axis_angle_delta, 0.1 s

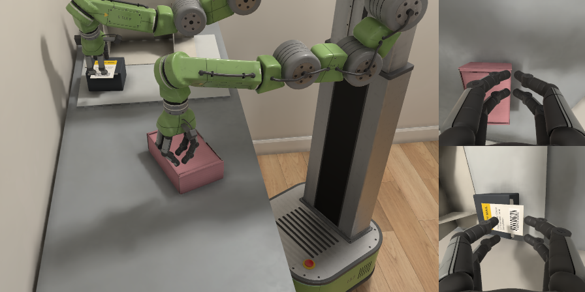R 584 -514 135, -21 -31 -93, 51 77 -38, 43, tips 18 -30 146, 18 29 147, -18 30 146, -18 -30 147. L 623 33 135, 3 -1 -100, 100 -9 3, 5, tips 18 11 146, 18 -10 147, -18 -10 146, -18 10 146. Base. Camera 1112 910 987, -45 -63 -63, -82 58 0

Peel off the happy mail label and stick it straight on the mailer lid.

right position: 0.0 -0.1 -2.8; rotation: 0.11 0.11 0.99 0.5; gripper: 4.3; thumb: 0.0 0.0 0.0; index: 0.0 0.1 0.0; middle: 0.0 0.1 0.0; ring: 0.0 -0.1 0.0
left thumb: 0.0 0.0 0.0; index: 0.0 0.0 0.0; middle: 0.0 0.0 0.0; ring: 0.0 0.0 0.0
base: 0.0 0.0 0.0
